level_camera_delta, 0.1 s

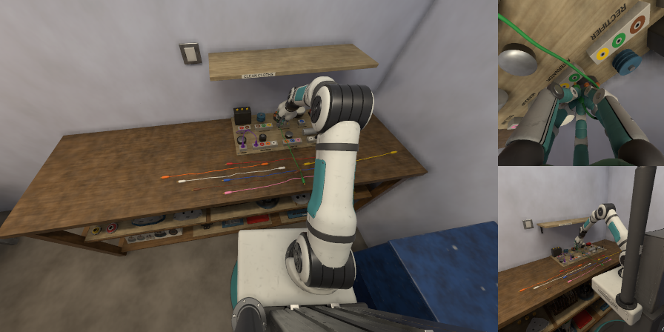R 197 628 798, -6 85 53, -3 -53 85, 7, tips 0 -13 145, 11 -3 149, 6 9 146, -6 9 146, -11 -3 148. Base. Camera 723, 0 82 58, 100 0 0

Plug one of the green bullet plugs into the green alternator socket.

R500509513500500500493t500510494i477507485m490486489r509486489l522506486 B500500500
